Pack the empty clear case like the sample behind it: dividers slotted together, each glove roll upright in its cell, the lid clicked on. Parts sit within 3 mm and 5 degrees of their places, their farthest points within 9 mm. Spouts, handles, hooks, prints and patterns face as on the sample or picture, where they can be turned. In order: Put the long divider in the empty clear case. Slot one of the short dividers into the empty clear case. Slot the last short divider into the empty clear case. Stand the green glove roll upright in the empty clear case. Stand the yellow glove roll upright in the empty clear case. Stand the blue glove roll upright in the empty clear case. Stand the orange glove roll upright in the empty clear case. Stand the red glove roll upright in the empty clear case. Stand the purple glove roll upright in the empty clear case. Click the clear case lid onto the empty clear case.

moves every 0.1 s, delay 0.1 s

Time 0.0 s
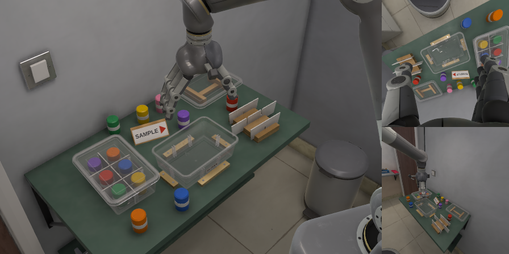C543 R501671461500600500404500471152t500408676i530590678m500590678r470590678e566565397

hold
B505500500
B517500500
B533500500
B545500500
B551500500
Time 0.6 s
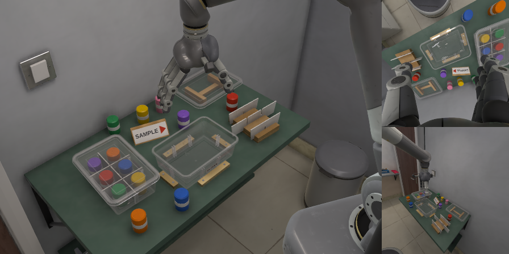C543 R497671474500600500404500471152t500408676i530590678m500590678r470590678e563565409

B550500500
B543500500
B530500500
B514500500
hold
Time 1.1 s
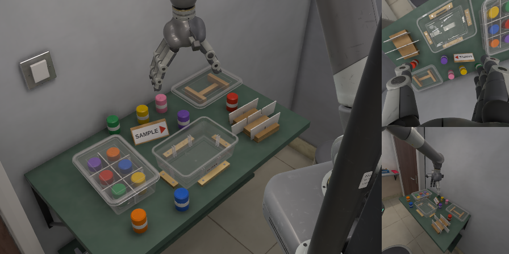C543 R491671493500600499404500471152t500408676i530590678m500590678r470590678e557565429

hold
hold
hold
hold
hold
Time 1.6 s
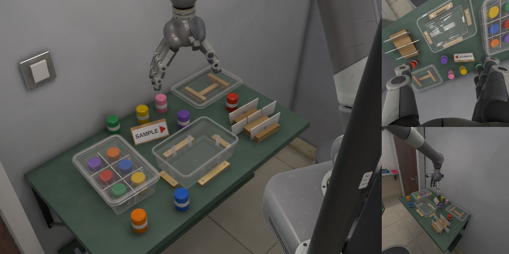C543 R492671492500600500404500471152t500408676i530590678m500590678r470590678e557565428

hold
hold
R505504502500503500500t500506500i500494500m500494500r500494500
R512509503501507501500t500512500i500488500m500488500r500488500
R523516506501514501500i500489500m500489500r500489500
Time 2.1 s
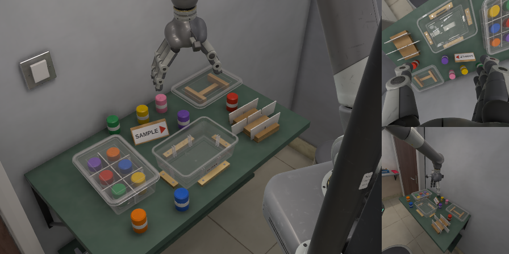C543 R494673493500600501403500476147t500413677i530584679m500584679r470584679e558564428

R532523509501519502500t500509499i500490499m500490499r500490499
R536528511502522502500t500507499i500490499m500489499r500489499
R539529511502524502500t500507500i500489500m500489500r500489500
R539529511502524503500t500507500i500488500m500488500r500488500
R540529511502524503500t500507500i500488500m500487500r500487500
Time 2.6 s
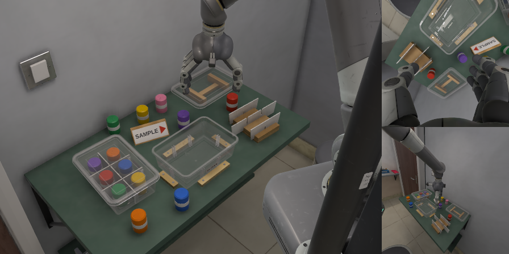C543 R514688499496600504402496519118t500426676i530567678m500567678r470567678e563563429

R540529511501524503500t500508500i500488500m500488500r500488500
R540529511501524503500t500508499i500488500m500488500r500488500
R539529511501523503500t500509499i500488500m500488500r500488500
R539530511501523504500t500510500i500488500m500488500r500488500
R538528511501523504500t500511500i500488500m500488500r500488500
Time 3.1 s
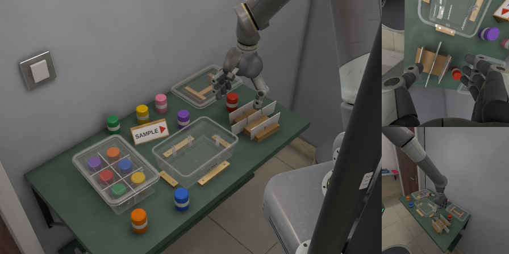C543 R536705505493599508422489561088t500437676i530549678m500548678r470548678e567566435

R534525509501520503500t500511500i500488500m500488500r500488500
R522520506501513502500t500511500i500488500m500488500r500488500
R511514503500507501500t500511500i500488500m500488500r500488500
R504506501500503500500t500512500i500488500m500488500r500488500
Rt500512500i500488500m500488500r500488500
